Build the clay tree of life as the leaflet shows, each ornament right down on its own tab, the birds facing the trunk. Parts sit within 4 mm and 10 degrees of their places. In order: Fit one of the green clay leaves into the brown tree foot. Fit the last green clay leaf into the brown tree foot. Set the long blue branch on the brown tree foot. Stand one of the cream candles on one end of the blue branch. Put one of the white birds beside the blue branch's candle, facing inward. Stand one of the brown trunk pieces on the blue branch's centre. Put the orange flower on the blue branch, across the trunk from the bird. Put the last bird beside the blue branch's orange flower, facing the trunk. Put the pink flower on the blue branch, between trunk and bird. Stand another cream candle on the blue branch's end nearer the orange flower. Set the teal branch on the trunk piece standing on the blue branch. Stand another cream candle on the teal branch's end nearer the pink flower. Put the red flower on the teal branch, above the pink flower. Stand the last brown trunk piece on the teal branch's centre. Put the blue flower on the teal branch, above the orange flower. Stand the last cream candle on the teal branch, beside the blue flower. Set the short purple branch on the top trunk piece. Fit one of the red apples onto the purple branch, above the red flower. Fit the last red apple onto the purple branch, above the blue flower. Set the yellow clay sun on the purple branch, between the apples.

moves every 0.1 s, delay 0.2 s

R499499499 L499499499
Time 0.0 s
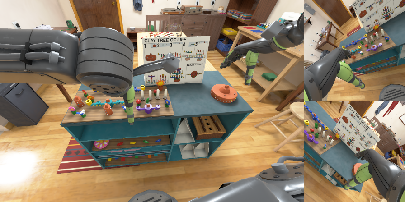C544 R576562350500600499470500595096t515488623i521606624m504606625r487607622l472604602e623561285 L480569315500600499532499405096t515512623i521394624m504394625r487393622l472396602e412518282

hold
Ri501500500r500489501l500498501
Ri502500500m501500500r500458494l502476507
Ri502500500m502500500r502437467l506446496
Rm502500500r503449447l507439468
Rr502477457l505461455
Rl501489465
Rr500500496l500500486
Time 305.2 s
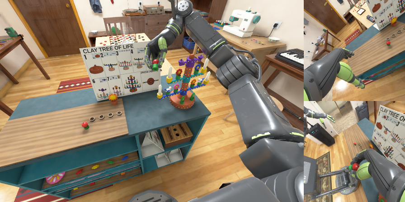C544 R504556355497554416409533525015t516532625i523562625m506561626r490543556l478541551e564550332 L378568286500600500531500405096t515512623i521394624m504394625r487393622l472396602e371553196

R502498499499500500500
Rt500513496m500493497
hold
hold
hold
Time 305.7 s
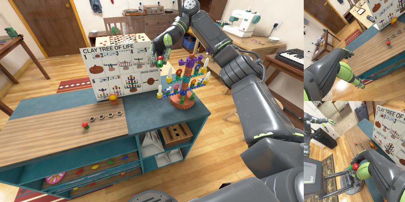C544 R507553354494550413410534526015t515532625i523562626m506562626r490543556l478541551e567550331 L378568286500600500531500405096t515512623i521394624m504394625r487393622l472396602e371553196

hold
hold
R501500498
hold
R502500499
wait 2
R507497505510497499500
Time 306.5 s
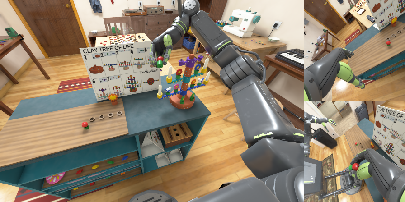C544 R507554354495550413410534525015t515532625i523562626m506562626r490543556l478541551e567550331 L378568286500600500531500405096t515512623i521394624m504394625r487393622l472396602e371553196

R513495511520493498500
R516494513523492498500t501514496i499494498
R516496513523492498500i499493498m500492497e504483497
R516496513524492499500t502514496e509486496
R516496513524492500500t501513496i499494498m500493497e512489496
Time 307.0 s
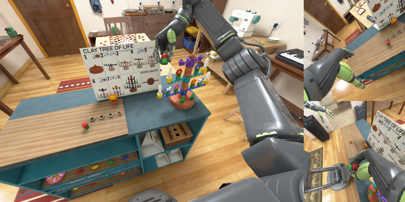C544 R513553361505574433408529525015t515532625i523562626m506562626r490543556l478541551e567543330 L378568286500600500531500405096t515512623i521394624m504394625r487393622l472396602e371553196

R517496512523492501500
R517496512523492501500
R517497512524492502500
R517497512524492503500
R517498512523492503500
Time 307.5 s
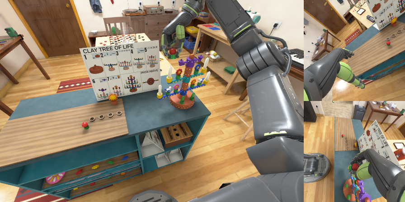C544 R520553369511594468404518522015t515532625i524562625m506562626r490543556l478541551e574540328 L378568286500600500531500405096t515512623i521394624m504394625r487393622l472396602e371553196

R517499512523492504500
R517500512523492504500
R517501512521492504500
R513504508515494504500e521510489
R508506505509497503500e515506492
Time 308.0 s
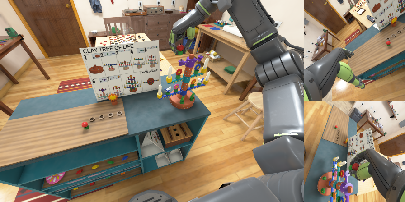C544 R529553378505599513401504511015t515532625i524562625m506562626r490543556l478541551e587544324 L378568286500600500531500405096t515512623i521394624m504394625r487393622l472396602e371553196

R504506502
R501504500
R500503499
R500502499
R501501499
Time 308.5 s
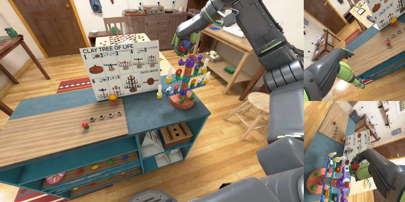C544 R531556380501597525400499507015t515531625i524562625m506561626r490543556l478541551e593548320 L378568286500600500531500405096t515512623i521394624m504394625r487393622l472396602e371553196

R501501499
hold
R501500499
hold
hold
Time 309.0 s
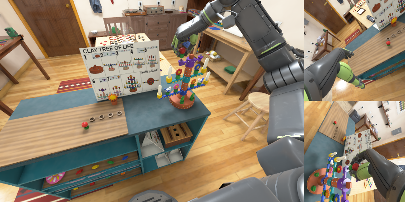C544 R531557380501597524400499507015t515531625i524562625m506561626r490543556l478541551e593548320 L378568286500600500531500405096t515512623i521394624m504394625r487393622l472396602e371553196

hold
R501499499499500500500
R501500500496500501500
R501500500494500502500
R502500500494500502500
R502501500495500502500
R501501499
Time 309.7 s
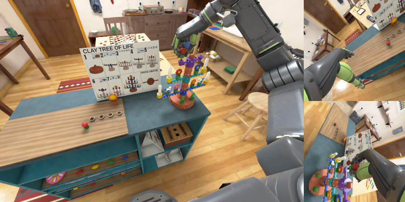C544 R532557380500598519400498507015t515531625i524562625m506561626r490543556l478541551e592548321 L378568286500600500531500405096t515512623i521394624m504394625r487393622l472396602e371553196

R501501499
R501500499
R501501499
R501502499
R501503499
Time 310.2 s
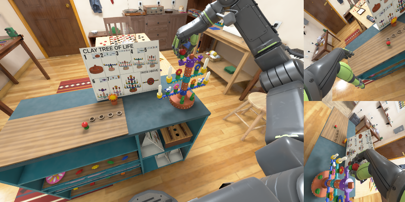C544 R532558380498599515400497507015t515531625i524562625m506561626r490543556l478541551e592548322 L378568286500600500531500405096t515512623i521394624m504394625r487393622l472396602e371553196

R500503499
R500502499
hold
R501499499
hold
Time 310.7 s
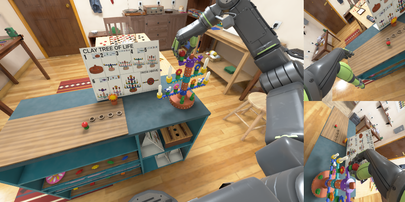C544 R532560380498599515400497507015t515532625i524562625m506561626r490543556l478541551e592549321 L378568286500600500531500405096t515512623i521394624m504394625r487393622l472396602e371553196

hold
R501500499500501500500
R501502500
R500503500500501500500
R500503500500501500500
hold
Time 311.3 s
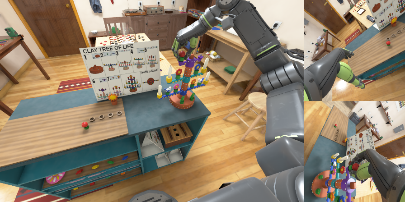C544 R532561381498599515400497509015t515532625i524562625m506561626r490543556l478541551e592550321 L378568286500600500531500405096t515512623i521394624m504394625r487393622l472396602e371553196

R501500499
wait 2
Rt500506499i499496499m500497499
Rt500499500i500499500m500499500
Rt500498500i500502500m500502500
Rt500496500i500504500m500504500
Rt500491499i500511499m500511499r500499502l500499501
Rr500497503l501497503
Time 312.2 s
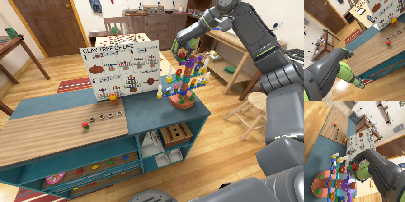C544 R532562381499599515400497509019t515529625i524563626m506563626r490543556l478541551e593550321 L378568286500600500531500405096t515512623i521394624m504394625r487393622l472396602e371553196

Rt500495500i500505500m500506500r500498506l501498505
Rm500501500r500499504l500499503
Rr500500503l500500502
Rr500500502l500500502
Rr500500502
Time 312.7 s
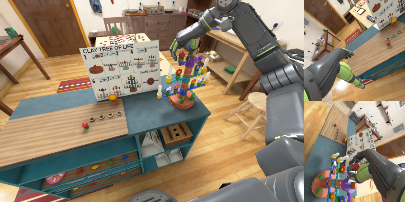C544 R532562381499599515400497509036t515521625i524572625m506573626r490540561l479539555e593550321 L378568286500600500531500405096t515512623i521394624m504394625r487393622l472396602e371553196

Rr500500502l501500502
Rr500500502l501500502
R500489499t500496500i500504500m500503500r500500502
R501471498r500500502
R493459495500501500500l500500501
R480458490500502500500
R466475485499504499500
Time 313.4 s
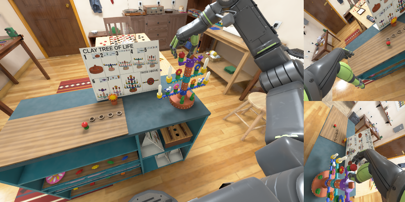C544 R532554380498599515400497509042t515518625i524575625m506575626r490540566l479539559e589545323 L378568286500600500531500405096t515512623i521394624m504394625r487393622l472396602e371553196

R455500481499507499500e491497504
R449521479498508500500
R450530479498509501500
R451533479498509501500
R451533479498509501500
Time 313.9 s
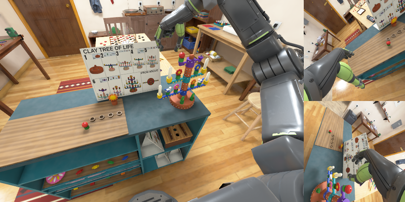C544 R510552371501599512402498520043t515518625i524576625m506575626r490540566l479539560e583545326 L378568286500600500531500405096t515512623i521394624m504394625r487393622l472396602e371553196

R451532480498509501500
R451533480499509500500e477506508
R451533479499509500500
R452532479498509501500
R452532480498509502500
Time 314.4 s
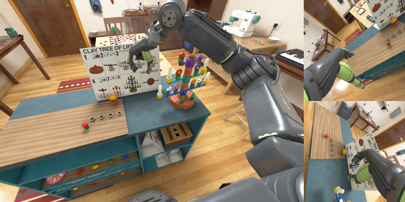C544 R483570360503600509407499536043t515518625i524576625m506575626r490540566l479539560e570549330 L378568286500600500531500405096t515512623i521394624m504394625r487393622l472396602e371553196

R452533480499509501500
R452532480499509501500
R452532480499509501500
R452533479499509502500
R452533479499509502500e452513494
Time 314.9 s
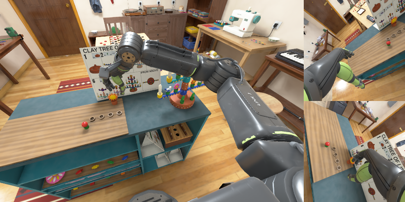C544 R459586350503600505413500550043t515518625i524576625m506575626r490540566l479539560e553554333 L378568286500600500531500405096t515512623i521394624m504394625r487393622l472396602e371553196

R454532481499509501500e451513490
R455530482499509501500e453512487
R459529482499508501500
R465525484499507501500e463504485
R474520489500505502500e472499488
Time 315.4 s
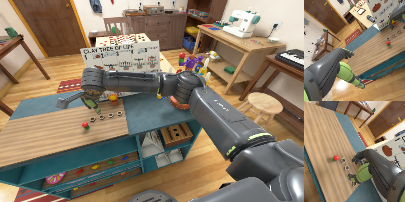C544 R432605339502600502423500564043t515518625i524576625m506575626r490540566l479539560e528562329 L379568286500600500531500405096t515512623i521394624m504394625r487393622l472396602e372553196

R482516493500504502500
R491511496
R497504498
hold
R501499499
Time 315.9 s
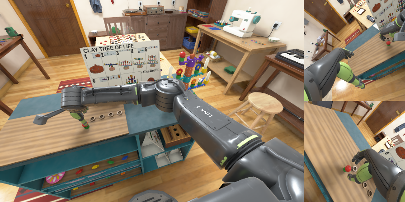C544 R419615333500600500429500570043t515518625i524576625m506575626r490540566l479539560e514564323 L379567286500600500531500405096t515512623i521394624m504394625r487393622l472396602e372552196

hold
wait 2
R501508500t500502500i500498500m500499500
R500518501
R500522500
R500520500
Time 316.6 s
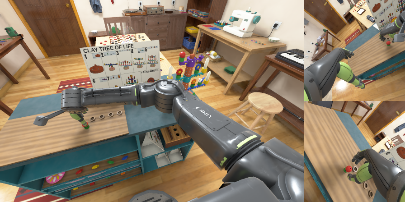C544 R419617333500600500429500570043t515518625i524576625m506575626r490540566l479539560e514565322 L379568286500600500531500405096t515512623i521394624m504394625r487393622l472396602e372552196

R501517500
R502512500
R502506499
hold
hold
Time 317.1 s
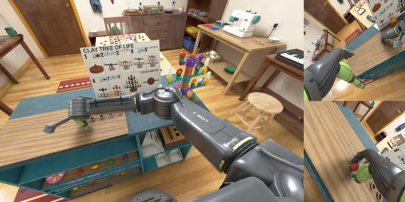C544 R418627333500600500429500570040t515519625i524574625m506574626r490540566l479539560e513571321 L379568286500600500531500405096t515512623i521394624m504394625r487393622l472396602e372552196

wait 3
R501498500
hold
R501498500
hold
hold
Rt500506500i500495500m500494500
hold
Rt500506500i500495500m500494500
Rt500506500i500495500m500494500
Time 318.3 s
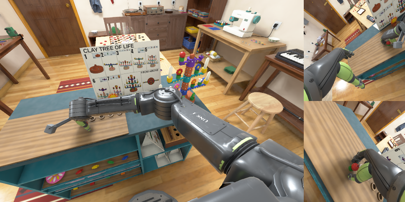C544 R418628333500600500429500570034t515522625i524572625m506571626r490540566l479539560e513571321 L379568286500600500531500405096t515512623i521394624m504394625r487393622l472396602e372552196

Rt500505500i500495500m500494500
Rt500505500i500495500m500494500
Rt500505500i500495500m500494500
Rt500506500i500495500m500494500
Rt500503499i500499500m500498499
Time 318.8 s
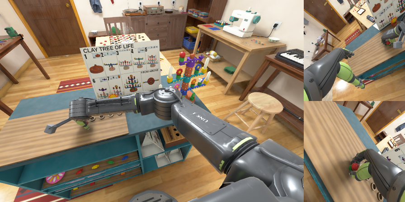C544 R418628333500600500429500570019t515529625i524565625m506563626r490540566l479539560e513571321 L379568286500600500531500405096t515512623i521394624m504394625r487393622l472396602e372552196

Rt500509497i499497499m500497498r500500499l500500499
Rt501515495i499494498m500494497r500500497l501500497
Rt501517494i499492497m500492496
Rr500500497l501501497
Rt501516495i498491497m500491496r500500497l501500497
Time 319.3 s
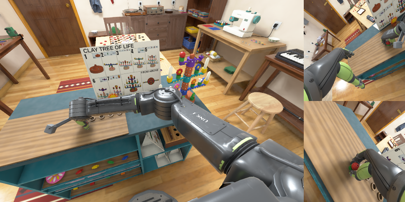C544 R418628333500600500429500570015t515532625i524563626m506561626r490540565l479539558e513571321 L379568286500600500531500405096t515512623i521394624m504394625r487393622l472396602e372552196

Rl500500498
Rr500500497l500500498
hold
R505490501499500500500r500501497l500501498
R513475503496499501500e513486510
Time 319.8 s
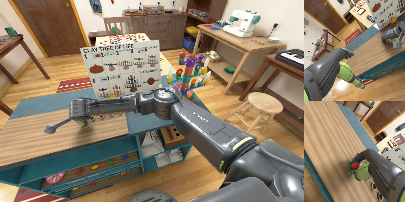C544 R418628333500600500429500570015t515532624i524563625m506561625r490540560l479539554e513571321 L379568286500600500531500405096t515512623i521394624m504394625r487393622l472396602e372552196

R525464506492498503500e528483517
R538460509488496505500r500501498l500501499e542488520
R546460511485495505500e551492518
R550460512484495505500e552490515
R550462511484495505500r499501499l500501499
